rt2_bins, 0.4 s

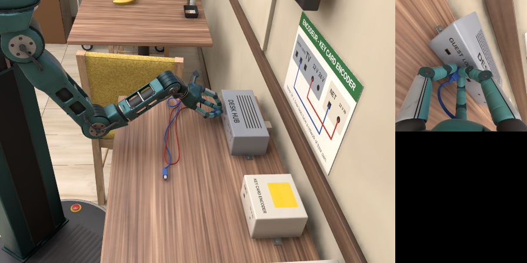R 439 478 54, 73 49 -48, 68 -59 43, 8, tips 0 -19 152, 2 1 149, -14 8 152. Base. Camera 887 -583 855, -35 70 -62, 87 49 7

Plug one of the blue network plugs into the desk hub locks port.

0 126 127 128 153 90 130 229 128 124 128 131 130 129 126 130 128 128 128 128
